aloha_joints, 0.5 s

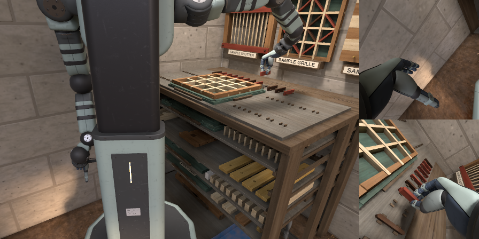R joints 145 72 -32 58 -26 -52 -79, 369 -637 925, 0 2 -100, 89 46 0, 3, tips 12 31 104, 20 46 105, 4 47 105, -8 36 46. L joints 24 1 9 53 34 66 42, 155 257 490, 7 3 -100, -90 -42 -8, 81, tips 13 10 103, 18 -89 104, 3 -89 105, -11 -90 102. Torso joints 768. Base. Camera -739 -89 1150, 91 -9 -40, -9 -100 3
[0.422, 0.013, 0.152, 0.932, 0.596, 1.154, 0.741, 1.00, 0.013, 0.010, 0.103, 0.018, -0.089, 0.104, 0.003, -0.089, 0.105, -0.011, -0.090, 0.102, 2.536, 1.250, -0.560, 1.019, -0.453, -0.915, -1.382, 0.03, 0.012, 0.031, 0.104, 0.020, 0.046, 0.105, 0.004, 0.047, 0.105, -0.008, 0.036, 0.046, 0.768, 0.000, 0.000, 0.000]

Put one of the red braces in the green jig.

[0.422, 0.013, 0.152, 0.931, 0.595, 1.153, 0.741, 1.00, 0.013, 0.010, 0.103, 0.018, -0.089, 0.104, 0.003, -0.089, 0.105, -0.011, -0.090, 0.102, 2.696, 1.042, -0.773, 1.497, -0.465, -0.468, -1.140, 0.00, 0.014, 0.050, 0.096, 0.018, 0.035, 0.102, 0.004, 0.038, 0.100, -0.008, 0.036, 0.046, 0.768, 0.000, 0.000, 0.000]
